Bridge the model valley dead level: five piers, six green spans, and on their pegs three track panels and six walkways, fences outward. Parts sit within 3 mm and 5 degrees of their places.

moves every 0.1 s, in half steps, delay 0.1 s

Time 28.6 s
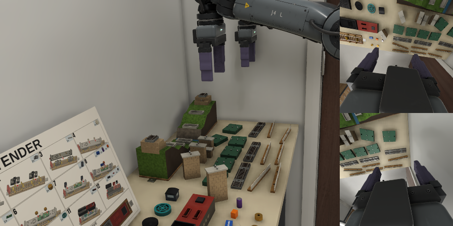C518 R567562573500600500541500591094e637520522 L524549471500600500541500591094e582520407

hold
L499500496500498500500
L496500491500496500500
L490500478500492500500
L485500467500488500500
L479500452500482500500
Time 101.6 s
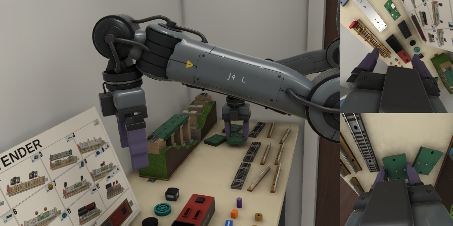C518 R549623540500600500406500535053e621544493 L477566394500600500467500595094e558540368

R439428520
R424426524500502500500
R420428525
R416432528500504498500
R412436529
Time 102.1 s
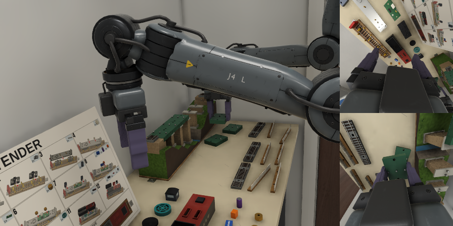C518 R532604545500600500407500537053e606543495 L477566394500600500467500595094e558540368

R410446529500504500500
R412462529
R424484526
R441504521502502501500
R466516511
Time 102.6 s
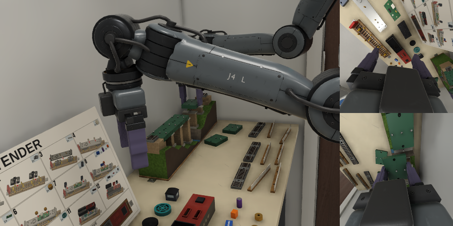C518 R508592553501600499408501539053e585534508 L477566394500600500467500595094e558540368

R488518503
R500512500
R500504500
hold
R500500500
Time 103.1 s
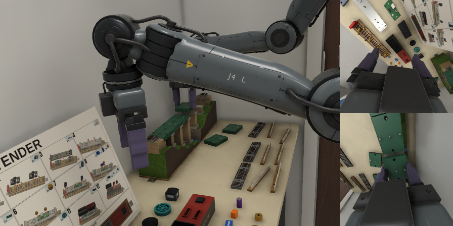C518 R504595554500600501408500540053e582531511 L477566394500600500467500595094e558540368

hold
R500504500
R500508498
R500512498
R500512500500498500500
R498512500
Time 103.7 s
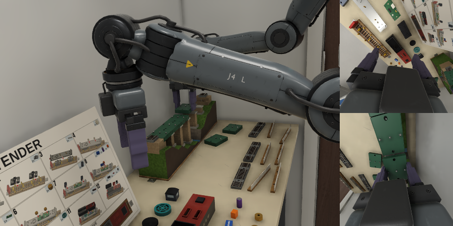C518 R504597554500600500408500540053e582531511 L477566394500600500467500595094e558540368

R498512499
R497510497
R500510498
R500510500
R500508500
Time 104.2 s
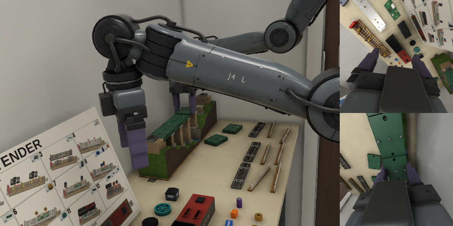C518 R503600554500600500408500539053e582531512 L477566394500600500467500595094e558540368

R500504500
hold
hold
R500500500
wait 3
R500500500500500500513
hold
hold
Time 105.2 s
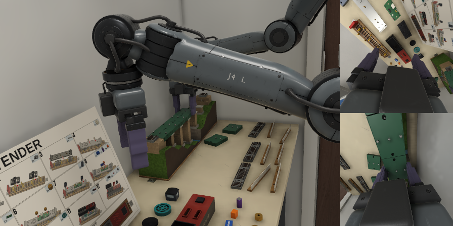C518 R503601554500600500408500539053e581530512 L477566394500600500467500595094e558540368

hold
hold
hold
R500496500
R502488500
R502476500500502500503
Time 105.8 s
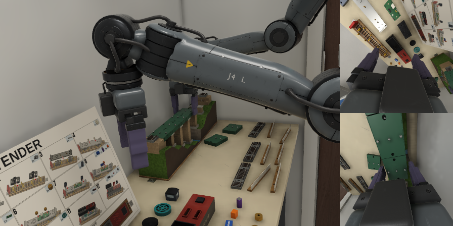C518 R503601554500600500408500539066e581531512 L477566394500600500467500595094e558540368

R502460500500504500500
R507456504500512500500
R523474510500528500500
R535494514498546500500
R537506515498560500500
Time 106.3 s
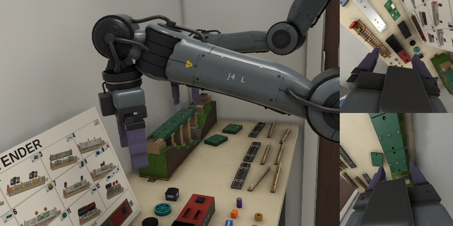C518 R506592555500600501413500550069e584533509 L477566394500600500467500595094e558540368

R537512515500566498500
R535514514500568498500
R532514512500568500500
R530514513502568500500
R530514513502568500500
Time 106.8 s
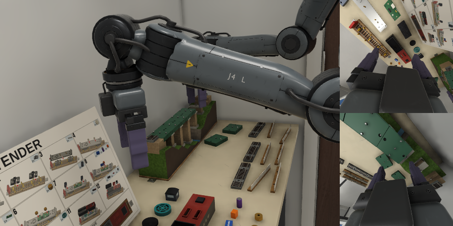C518 R516595559500600500459500591069e590536507 L477566394500600500467500595094e558540368

R528512513500568500500
R528514511500568500500
R526514512500568500500
R528514511500568500500
R528514511500568500500
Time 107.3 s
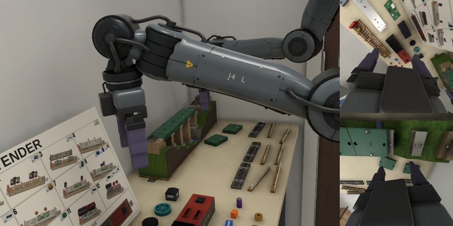C518 R524598562500600500525500597069e594538505 L477566394500600500467500595094e558540368

R528514511500568500500
R526516512500568498500
R526516512500568498500
R526516512500568500500
R529518509500566500500
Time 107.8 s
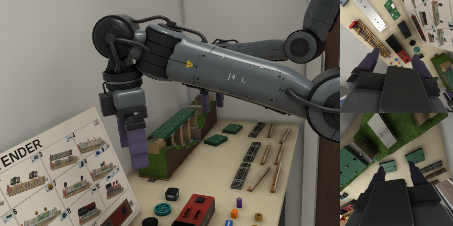C518 R531603565500600500580500561069e595539504 L477566394500600500467500595094e558540368

R530520511500568500500
R530520513500568500500
R531522515500568500500
R533526514500568498500e478494495
R535528514501566498500e476492496
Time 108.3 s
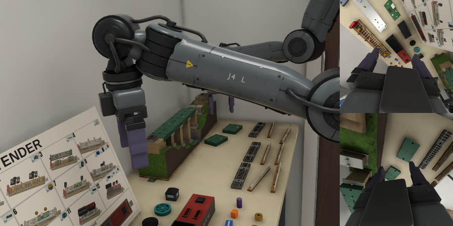C518 R540608569499600499600501498069e593538502 L477566394500600500467500595094e558540368

R535532516502560500500
R535538514500550500500
R527538509500538500500
R516532506500520500500
R507522504
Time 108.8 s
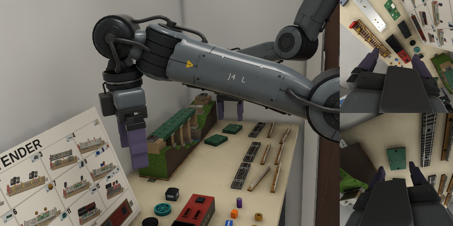C518 R549618572500600500585500448069e587536501 L477566394500600500467500595094e558540368

R500510502502500500500
R500502500
hold
hold
R500504500
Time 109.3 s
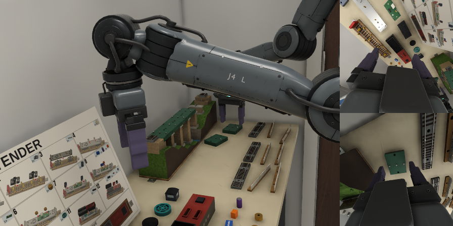C518 R550621573500600500584500446069e586536501 L477566394500600500467500595094e558540368

R500510500
R500516502
R500522502
R500524502500502500500
R500524500
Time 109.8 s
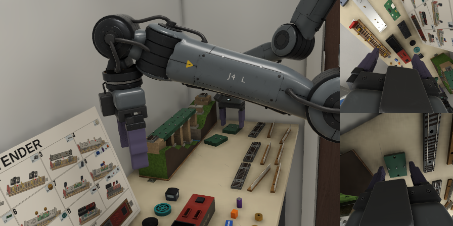C518 R550625573500600500584500446069e585535502 L477566394500600500467500595094e558540368

R500518500500500500500
R502512500500500500475
hold
hold
hold
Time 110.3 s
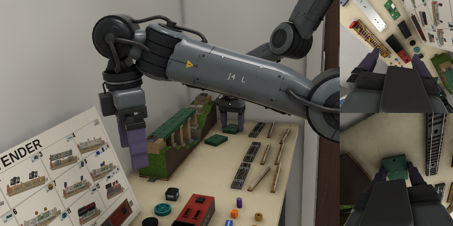C518 R550629573500600500584500445062e584535504 L477566394500600500467500595094e558540368

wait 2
R500498500
R500490500
R498478500
R491458504500498500500
R482436509
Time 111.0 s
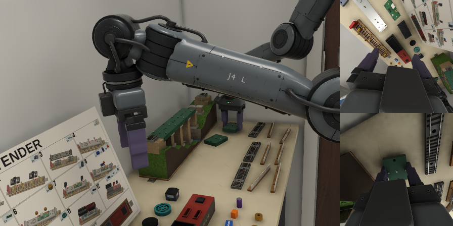C518 R550626573500600500584500445053e585535503 L477566394500600500467500595094e558540368

R469418514500496500500
R458406521500494498500
R445406527498492499500
R434412532498490500500
R425426536500486500500
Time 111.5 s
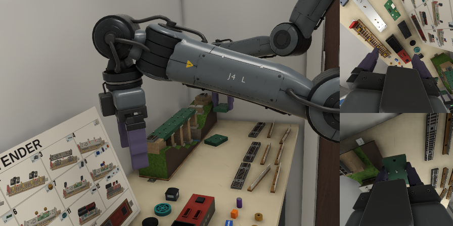C518 R540604577500600500586500450053e585533509 L477566394500600500467500595094e558540368

R419442537500484500500
R425466536500488500500
R438490531500492500500
R463510518500496502500
R485518506500498502500
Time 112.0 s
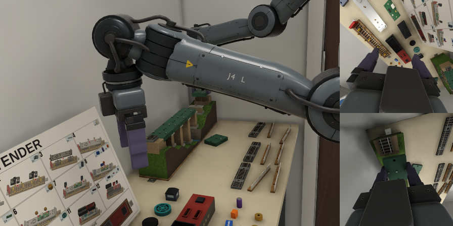C518 R520591587501600500592499460053e571518522 L477566394500600500467500595094e558540368

R498514499
hold
R500502500
hold
hold
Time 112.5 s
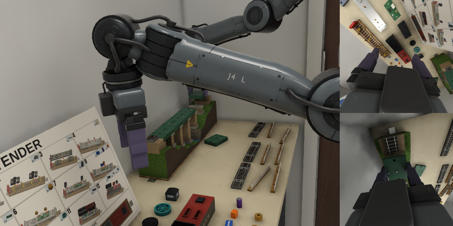C518 R518593588500600500592500461053e569516523 L477566394500600500467500595094e558540368

R500502502
R500508502
R500512502
R500514500
R500514500
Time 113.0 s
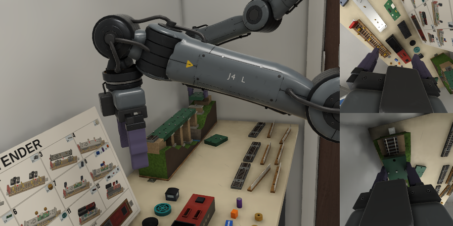C518 R518595588500600500592500461053e569516523 L477566394500600500467500595094e558540368

R500514500
R500512502
R500510502
R500510502
R500512502
